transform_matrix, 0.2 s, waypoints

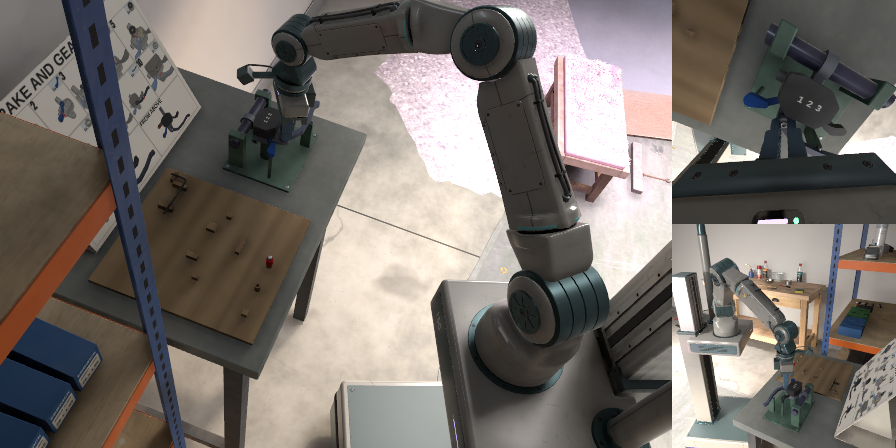R 447 -452 952, 1 0 -100, 17 -99 0, 8. Base. Camera 512 424 1861, -14 -58 -80, -99 4 14
matrix: 0.985 0.171 0.011 0.447 0.171 -0.985 -0.003 -0.452 0.010 0.005 -1.000 0.952; gripper: 0.008
base: 0.000 0.000 0.000

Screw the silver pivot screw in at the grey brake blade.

matrix: 0.981 0.192 0.011 0.445 0.192 -0.981 -0.003 -0.453 0.010 0.005 -1.000 0.952; gripper: 0.006
